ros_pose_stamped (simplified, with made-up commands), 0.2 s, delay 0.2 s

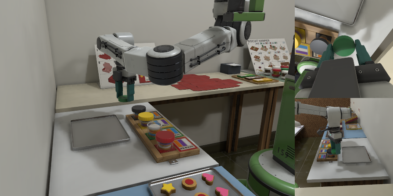R 721 -126 92, 0 0 -100, 58 -81 0, 58. Base. Camera 811 800 372, -19 -94 -30, -98 20 -1
pose: {position: {x: 0.7205, y: -0.1258, z: 0.0921}, orientation: {x: 0.952, y: 0.305, z: 0.002, w: 0.002}}
gripper: {position: 0.0577}
base: {forward: 0.0000, left: 0.0000, turn_left: 0.000}

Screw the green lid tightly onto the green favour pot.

pose: {position: {x: 0.6904, y: -0.0264, z: 0.0928}, orientation: {x: 0.811, y: 0.585, z: 0.000, w: 0.002}}
gripper: {position: 0.0560}
base: {forward: 0.0001, left: -0.0001, turn_left: 0.000}
